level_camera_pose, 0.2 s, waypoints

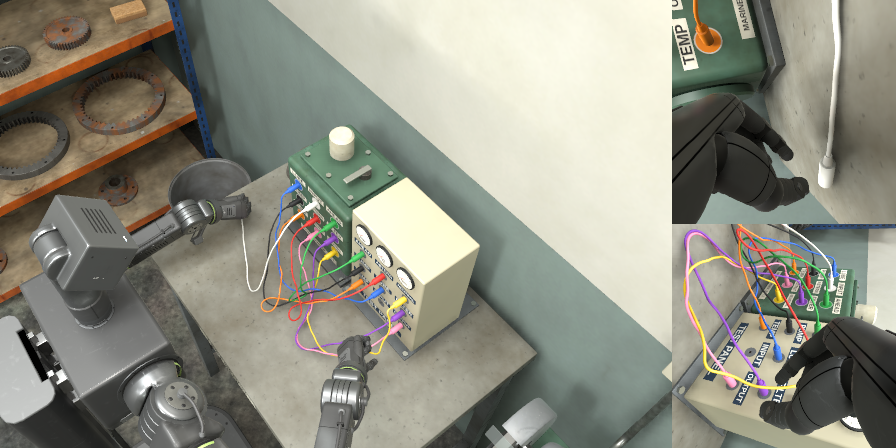R 55 1257 570, 63 69 36, -49 -1 87, 9, tips 13 24 105, 12 55 106, 5 36 62, -8 34 55, -18 33 50. L -280 1428 1097, 5 61 79, -100 -1 7, 9, tips 13 -23 105, 13 -55 106, 6 -36 63, -8 -34 55, -18 -32 50. Base. Camera 1464, -1 81 59, 100 1 0
R514814393563569536451499587009t500500500i500500500m500500500r500500500l500500500 L430857524505561579400499507009t500500500i500500500m500500500r500500500l500500500 B500500500

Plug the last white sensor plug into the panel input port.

L430862525506560580400500507010r500500499l501499499
